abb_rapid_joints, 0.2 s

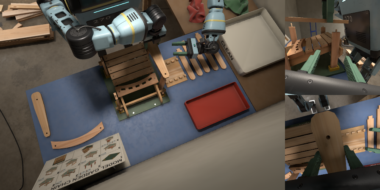R joints 132 -9 -93 93 -70 82 -80, 326 138 261, 0 1 -100, -1 100 1, 55. L joints 82 72 -89 94 -11 85 -128, 352 276 173, -35 -94 -2, -92 34 -19, 60. Torso joints 450. Base. Camera 782 -126 1112, -25 13 -96, 38 93 3
T_ROB_R: MoveAbsJ [131.7,-9.2,-93.4,93.0,-70.1,82.3,-80.1], vmax, fine, tool0;
T_ROB_R: g_MoveTo 54.9;
T_ROB_L: MoveAbsJ [81.6,71.6,-89.4,93.6,-11.0,85.5,-127.7], vmax, fine, tool0;
T_ROB_L: g_MoveTo 59.9;
Set_torso [450.3];
Set_base [0.0,0.0,0.0];

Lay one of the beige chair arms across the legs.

T_ROB_R: MoveAbsJ [131.3,-9.0,-93.8,93.3,-70.6,81.9,-80.0], vmax, fine, tool0;
T_ROB_R: g_MoveTo 45.1;
Set_base [0.1,0.0,0.0];
